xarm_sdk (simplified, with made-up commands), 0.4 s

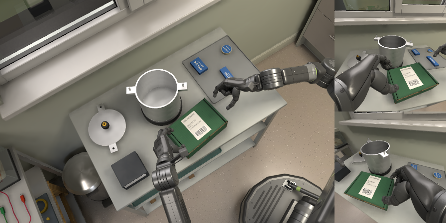R 569 -120 189, 13 60 -79, 97 -26 -4, 40, tips 15 9 125, 15 84 126, 6 44 75, -10 40 66, -22 39 59. L 629 116 192, -10 -61 -79, -96 26 -8, 60, tips 15 -9 124, 24 -84 125, 6 -85 125, -10 -40 66, -21 -40 59. Base. Camera 366 349 1294, 30 -26 -92, -81 -58 -10
right.set_servo_cartesian([568.8, -120.5, 188.8, -176.9, -37.7, 73.1])
right.set_gripper_position(354)
right.move_thumb(15.0, 9.3, 124.5)
right.move_index(15.2, 84.4, 125.7)
right.move_middle(5.7, 44.0, 74.7)
right.move_ring(-10.0, 40.0, 66.0)
right.move_little(-21.5, 39.4, 59.5)
left.set_servo_cartesian([628.6, 115.7, 191.5, -174.2, -37.7, -108.5])
left.set_gripper_position(532)
left.move_thumb(14.9, -9.5, 124.5)
left.move_index(23.6, -84.5, 125.0)
left.move_middle(5.9, -84.6, 124.9)
left.move_ring(-9.6, -40.5, 66.1)
left.move_little(-21.1, -39.6, 59.1)
base.move(0.0, 0.0, 0.0)

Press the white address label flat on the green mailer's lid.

finish()
